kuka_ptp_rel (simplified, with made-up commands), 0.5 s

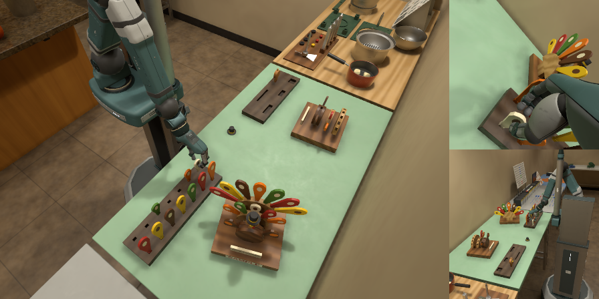R joints -88 25 137 -19 -8, 65 436 90, 8 0 -100, -8 100 0, 24, tips 16 27 124, 21 67 126, 4 67 125. Torso joints 728. Base. Camera 446 881 920, -47 -38 -80, -64 76 1

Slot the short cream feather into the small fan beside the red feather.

PTP_REL {A1 0.01, A2 1.30, A3 -0.33, A4 -0.92, A5 -0.01}
GRIP(18.8)
SET_thumb({thumb_x 0.0, thumb_y 3.9, thumb_z 0.9})
SET_index({index_x 0.0, index_y -6.1, index_z 0.0})
SET_middle({middle_x 1.0, middle_y -5.1, middle_z 0.0})
